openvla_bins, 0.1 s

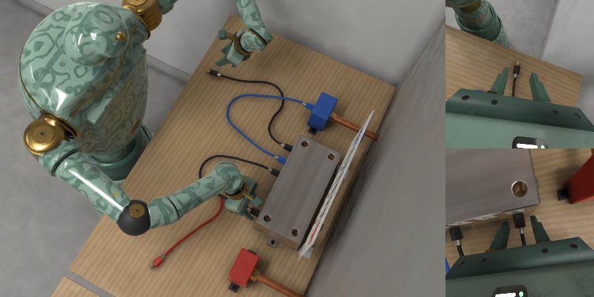R 95 192 1579, 40 54 74, -46 82 -35, 44. L -2 -312 1713, -53 14 84, 35 -86 36, 44. Base. Camera 2415, 2 -38 -92

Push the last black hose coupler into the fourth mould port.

120 123 118 127 131 131 102 128 128 128 128 128 128 102 128 128 128
